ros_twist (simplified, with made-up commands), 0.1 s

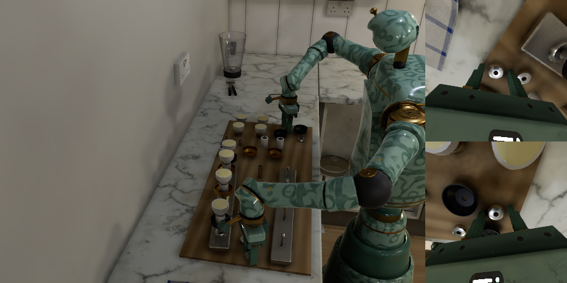R 400 -279 934, 0 0 -100, 38 -92 0, 50. L 459 496 935, 0 0 -100, 39 -92 0, 50. Base. Camera 373 1375 1821, 18 -84 -51, -98 -20 -1

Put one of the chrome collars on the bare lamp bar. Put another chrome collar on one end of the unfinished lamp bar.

right_twist: {linear: {x: 0.002, y: 0.001, z: -0.004}, angular: {x: 0.00, y: 0.00, z: 0.00}}
right_gripper: {position: 0.010}
left_twist: {linear: {x: -0.004, y: -0.002, z: -0.004}, angular: {x: 0.00, y: 0.00, z: 0.00}}
left_gripper: {position: 0.010}
cmd_vel: {linear: {x: 0.000, y: 0.000}, angular: {z: 0.00}}
